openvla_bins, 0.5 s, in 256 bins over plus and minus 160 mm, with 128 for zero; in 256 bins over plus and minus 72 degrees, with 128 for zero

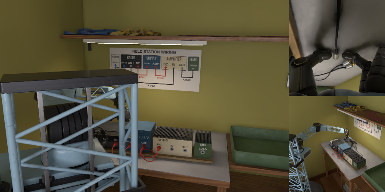R -88 242 1670, 30 92 27, -4 -27 96, 28, tips 0 -27 158, 30 124 158, 0 25 160, -30 124 157. Base. Camera 636, 1 -97 -24

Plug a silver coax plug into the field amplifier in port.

127 128 128 128 128 128 21 128 132 128 128 128 128 128 122 128 128 128 128 128 128 128
